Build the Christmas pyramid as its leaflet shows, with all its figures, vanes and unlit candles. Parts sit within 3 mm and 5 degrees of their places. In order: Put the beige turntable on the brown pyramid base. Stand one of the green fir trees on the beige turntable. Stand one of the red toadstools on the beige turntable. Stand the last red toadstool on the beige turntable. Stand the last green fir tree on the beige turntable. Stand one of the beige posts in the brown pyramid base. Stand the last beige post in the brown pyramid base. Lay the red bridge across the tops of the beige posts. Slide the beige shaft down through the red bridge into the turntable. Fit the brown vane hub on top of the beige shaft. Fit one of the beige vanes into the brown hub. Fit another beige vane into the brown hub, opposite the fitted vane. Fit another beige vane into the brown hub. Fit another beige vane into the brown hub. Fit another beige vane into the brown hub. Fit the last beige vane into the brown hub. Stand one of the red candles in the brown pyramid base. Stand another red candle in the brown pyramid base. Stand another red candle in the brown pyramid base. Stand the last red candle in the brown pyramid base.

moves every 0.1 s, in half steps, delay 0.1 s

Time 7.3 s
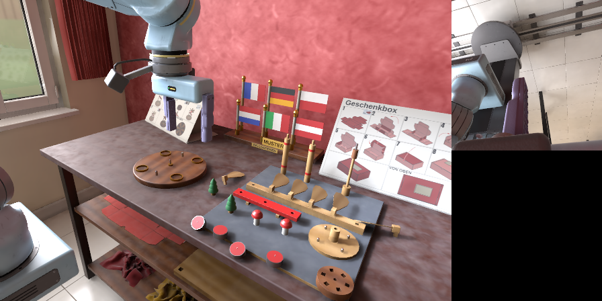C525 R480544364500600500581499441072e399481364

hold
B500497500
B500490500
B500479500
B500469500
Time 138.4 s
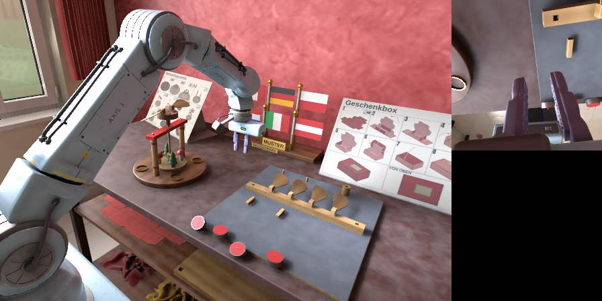C525 R517589444499600499585500447023e471509386

R582544466500506500500
R570550469500504500500
R554554478498504501500
R530550487
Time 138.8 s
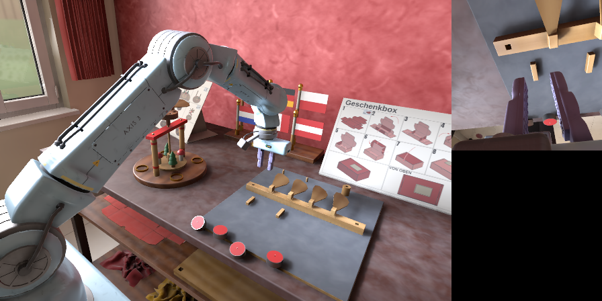C525 R535600436498600499582501443023e482517385

R513538494
R502520499
R500508500
R498500501
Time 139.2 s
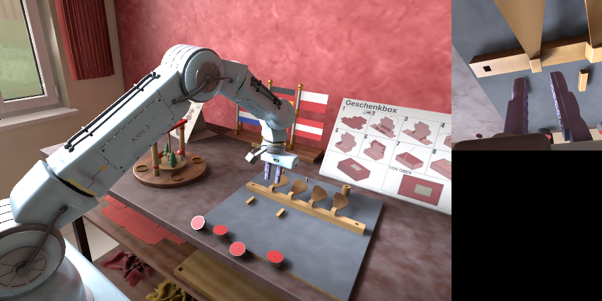C525 R539608434498600498582501442023e486522386

hold
hold
hold
R504516501501500498500
R509532502
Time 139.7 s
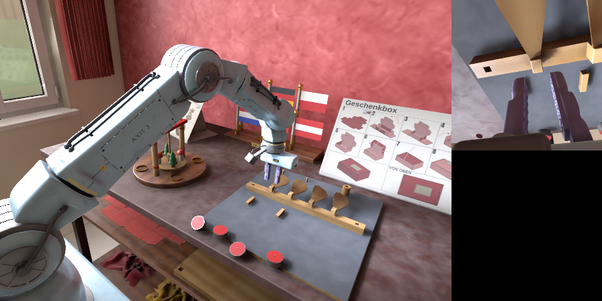C525 R539608434498600498582501442023e486522386

R510536499
R508530498
R503516497
R500506500
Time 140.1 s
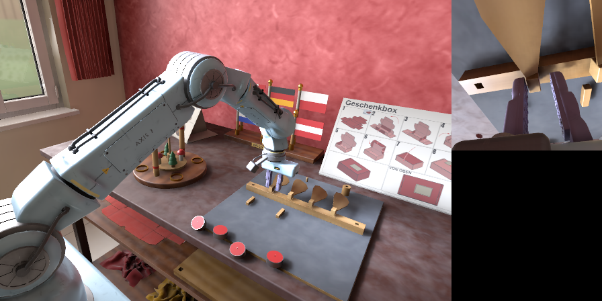C525 R541615434499600498581500442023e489526387

hold
hold
R500500500500500500477
hold
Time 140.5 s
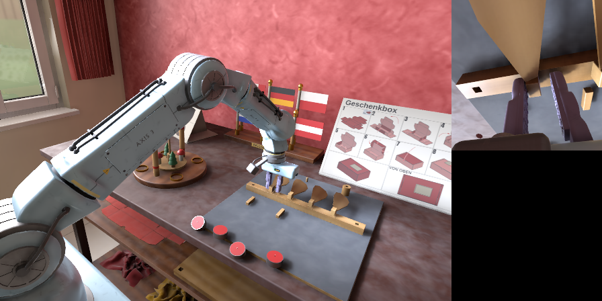C525 R541616434499600498581500442023e489526388

hold
hold
hold
hold
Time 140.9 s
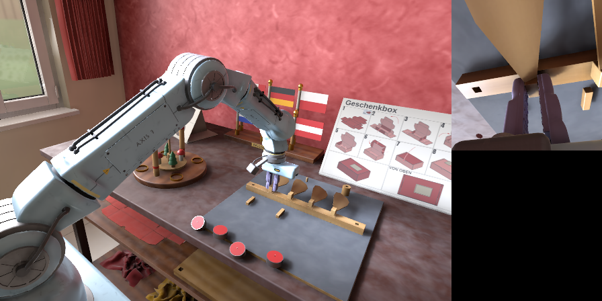C525 R541616434499600498581500442011e489526388

R500496500
R500482500
R498462501
R497440503
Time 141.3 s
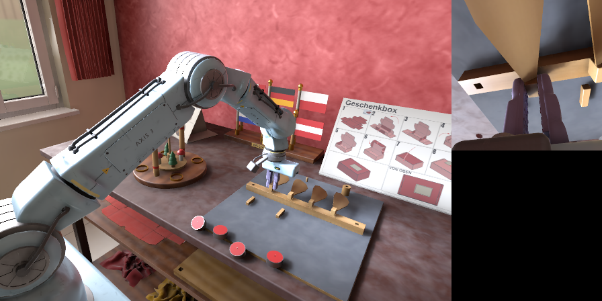C525 R541613434499600498581500442011e488525387

R490426507500496500500
R464428519500484500500
R435434533500474500500
R418444542500468500500
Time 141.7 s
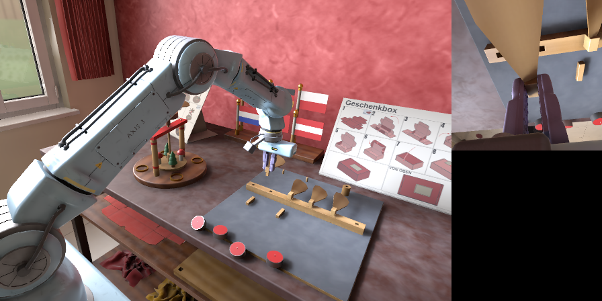C525 R535598437499600499586500449011e483518385

R415450543500466500500
R415454543500466500500
R415454543500466500500
R415454543500466500500
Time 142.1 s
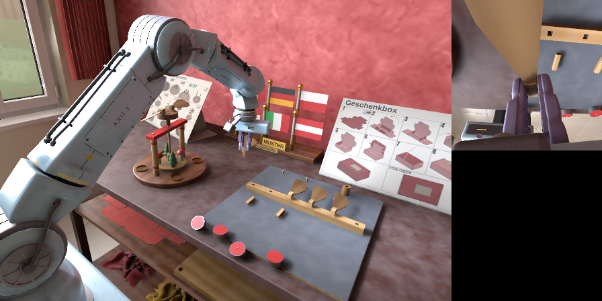C525 R517587447500600498596500472011e473510386

R415454543500466500500
R415454543500466500500
R415456543500466500500
R413454546502466501500
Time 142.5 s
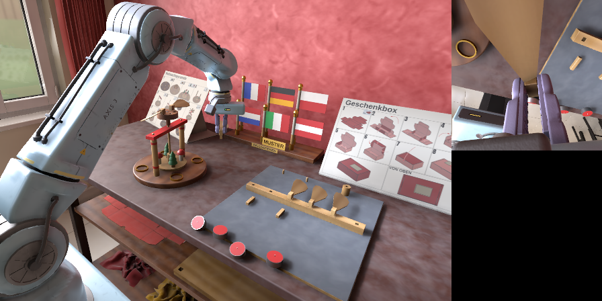C525 R498577457501600498600499499011e463505388

R415454545502466501500
R415454543500466500500
R413454544500466500500
R411454544500466500500
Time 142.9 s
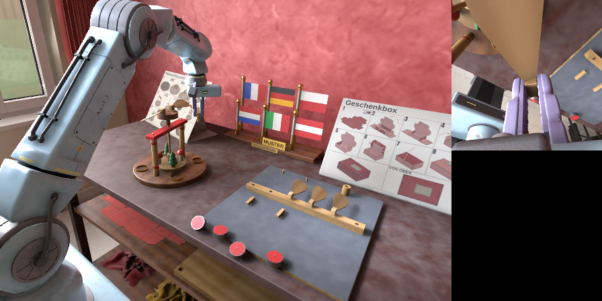C525 R479566467501600500597499525011e455504390

R415454545500466500500
R413456546501466502500
R417462543501468502500
R427488536500472500500
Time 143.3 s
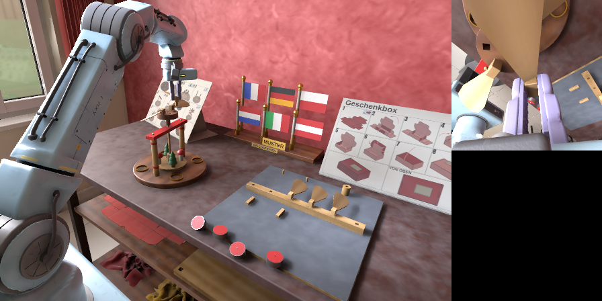C525 R460556477501600500587499549011e447506396

R444516529500476500500
R468532518
R488536508502496499500
R498522501
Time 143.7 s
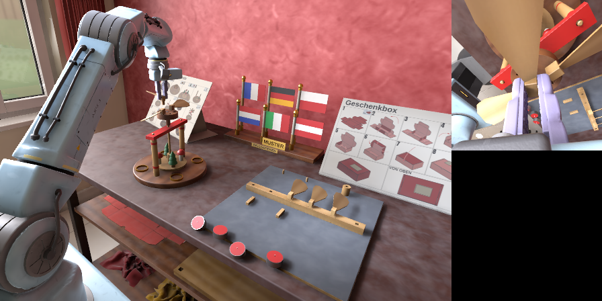C525 R449560483501600500579499561011e442509402

hold
hold
hold
R504506501499500502500
R506510500497502503500
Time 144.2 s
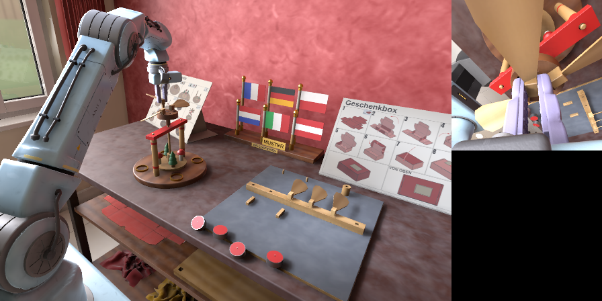C525 R449561483501600501579499561011e442509401

R504510501497502503500
R500508500
R500512500
R500514500
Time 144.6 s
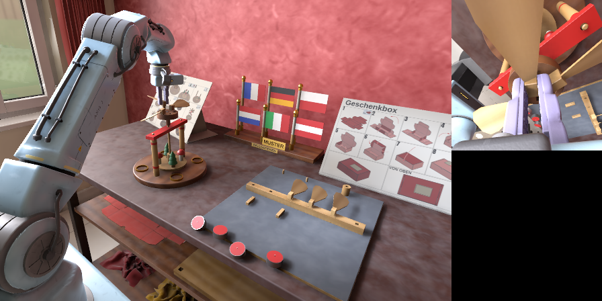C525 R450563483499600499580501560011e443511402

R500514500
R500514500
hold
hold
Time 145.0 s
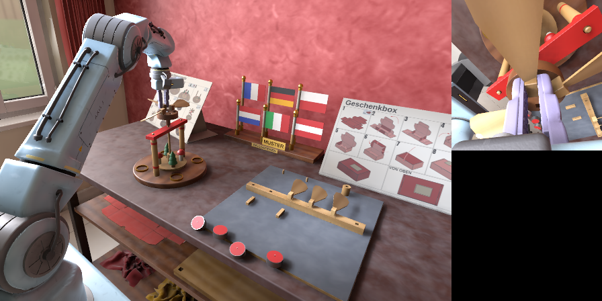C525 R450566483499600499580501560011e444511403

hold
hold
R500500500500500500510
R500500500500500500505
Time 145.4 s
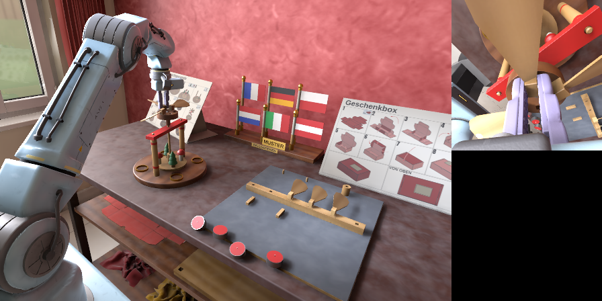C525 R450567483499600499580501560011e444511403

hold
hold
hold
hold
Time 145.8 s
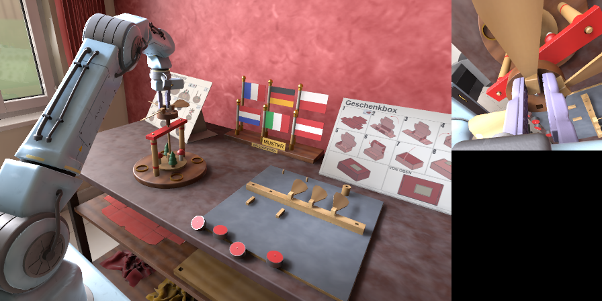C525 R450567483499600499580501560016e444511403

R499480498
R501462498
R521458488500508500500
R547472474500516500500
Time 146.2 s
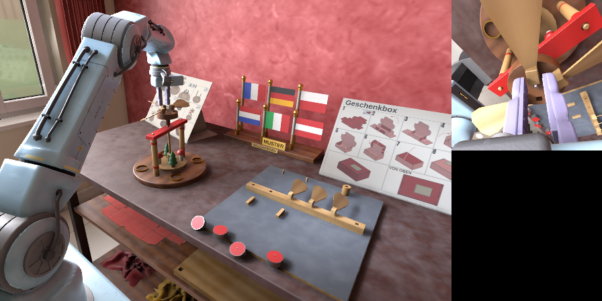C525 R450562482499600499580501560016e443510402

R570500461500524500500
R581528456500530500500
R589540454498532499500e544486464
R588540450498530499500
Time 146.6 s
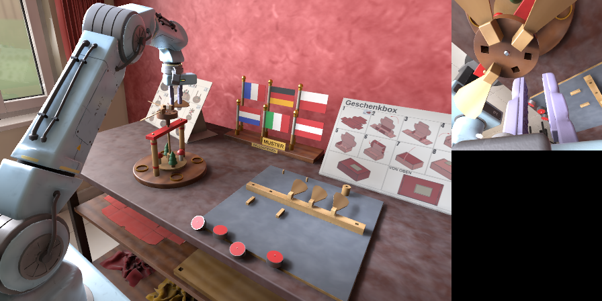C525 R464562475499600499589501546016e449506396

R588540452500530500500
R586540452500530500500
R586542452500530500500
R588542452499532498500
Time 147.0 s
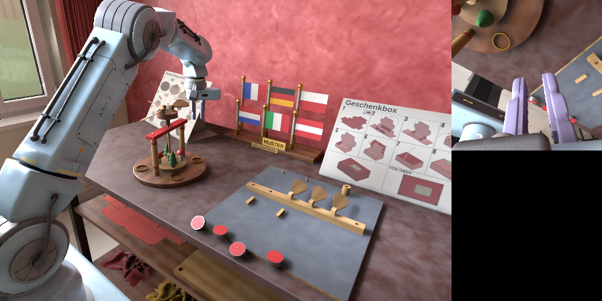C525 R483571464499600499597501524016e458504389

R586542452499530498500
R584542453500530500500
R588542450500530500500
R586540450498530499500
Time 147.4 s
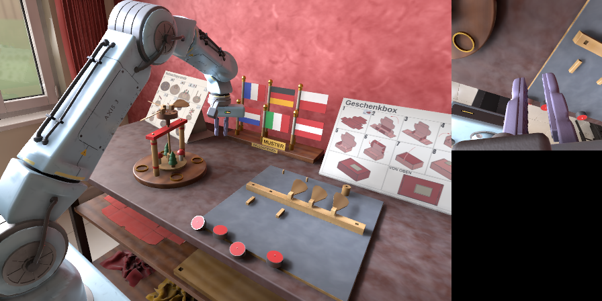C525 R502581453499600499600501500016e466505386

R586540452498530499500
R587540454500530500500
R586540452500530500500
R586542452499532498500
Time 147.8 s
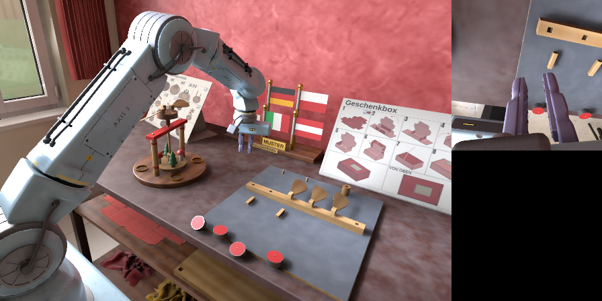C525 R521589442499600498597501477016e475510383

R586542452499530498500
R586542452500530500500
R585542455500530500500
R577542457499528498500
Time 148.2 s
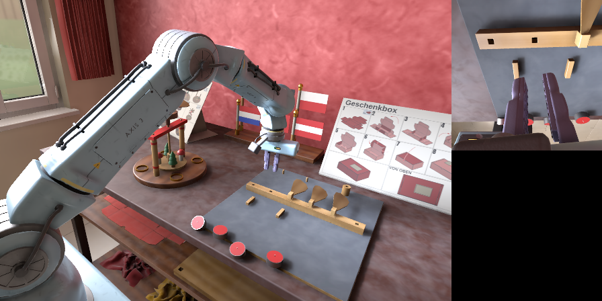C525 R540599431498600498589501455016e485517382

R552540471499518498500
R525536485500508500500
R509522495500504500500
hold
